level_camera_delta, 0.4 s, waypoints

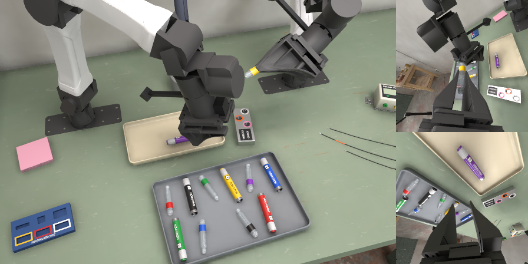R -11 624 485, 27 96 -5, 28 -3 96, 35. L 120 482 554, -70 36 -62, -18 75 64, 14. Camera 714, -1 78 62, 100 1 0

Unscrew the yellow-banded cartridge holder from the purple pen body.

R542500461500555504499 L500500500500500500490
